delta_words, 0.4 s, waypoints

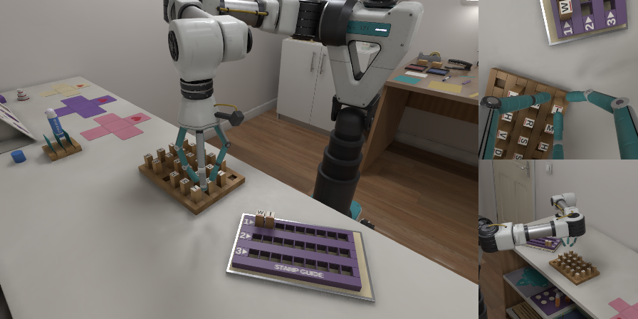R -79 386 490, -1 100 0, -81 -1 -59, 27, tips 0 -20 199, 17 10 200, -18 10 199. Base. Camera 477, 0 56 83, 100 0 0

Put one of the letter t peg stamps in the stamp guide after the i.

R left 26 down 15 away 12 ccw 11 tipright 1 open 1t500500500i500500500m500500501 B500501500
